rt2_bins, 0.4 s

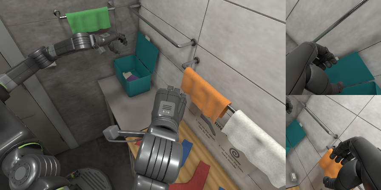R 356 -428 1375, 53 23 -82, 75 32 58, 41, tips 15 19 124, 21 75 126, 4 75 126, -13 76 122, -28 78 109. L 624 -4 1296, 56 -8 -82, -81 13 -57, 41, tips 15 -18 124, 21 -75 125, 4 -75 125, -13 -75 121, -27 -77 109. Base. Camera 73 -568 1755, 54 42 -73, 61 -79 0

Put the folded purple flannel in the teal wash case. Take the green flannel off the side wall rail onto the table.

0 128 128 128 128 128 128 146 128 128 128 128 128 128 128 128 128 128 128 128 128 128 128 126 90 128 128 128 113 145 128 128 128 128 128 128 128 128 128 128 128 128 128 128 128 128 128 144
